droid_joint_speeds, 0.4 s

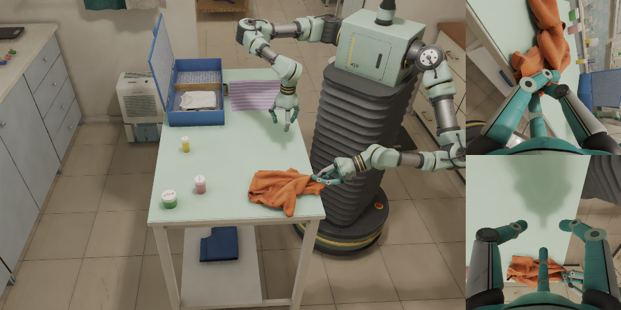R joints 98 37 -103 118 -118 96 126, 437 -150 946, 0 1 -100, -26 97 1, 59, tips 0 -38 147, 33 19 147, -33 19 147. L joints 32 42 -52 109 -151 36 12, 563 86 872, 65 -64 -42, 40 -19 90, 27, tips 0 -14 139, 2 23 139, 27 -5 131. Torso joints 375. Base. Camera 1491 516 1855, -56 -50 -66, -67 75 -1

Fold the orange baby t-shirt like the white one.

[0.00, 0.00, 0.00, 0.00, 0.00, 0.00, 0.00, 0.58, 0.000, 0.000, 0.000, 0.000, 0.000, 0.000, 0.000, 0.000, 0.000, -0.01, 0.01, 0.01, 0.01, 0.00, -0.02, 0.00, 0.65, 0.000, 0.000, 0.000, 0.000, 0.000, 0.000, 0.000, 0.000, 0.000, 0.000, 0.000, 0.000, 0.000]
